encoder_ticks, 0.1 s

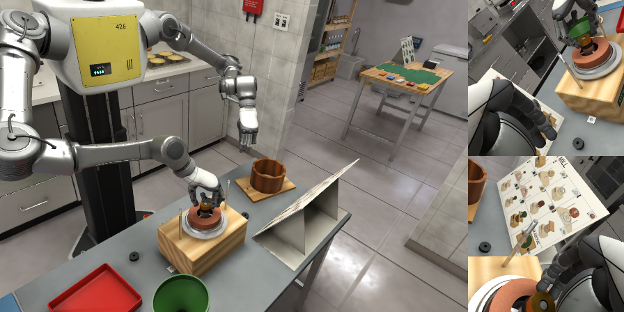R joints 58 36 -81 106 37 -51 46, 599 15 213, -2 -1 -100, 67 74 -2, 35, tips 14 25 134, 25 76 135, 6 77 136, -11 43 71. L joints 7 61 -24 133 48 -63 18, 499 296 265, 0 0 -100, -82 57 0, 25, tips 15 -30 134, 25 -71 135, 7 -71 135, -11 -44 71. Torso joints 889. Base. Camera 1099 -468 865, -53 64 -56, 72 69 10
2709,2463,1130,3251,2474,1473,2570,35,14,25,134,25,76,135,6,77,136,-11,43,71,2131,2739,1777,3560,2592,1329,2248,25,15,-30,134,25,-71,135,7,-71,135,-11,-44,71,889,0,0,2048

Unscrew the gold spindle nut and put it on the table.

2631,2379,1193,3256,2281,1203,2882,35,15,25,134,25,76,135,6,76,135,-11,43,71,2131,2739,1777,3559,2592,1329,2248,25,15,-30,134,25,-71,135,7,-71,135,-11,-44,71,889,0,0,2048
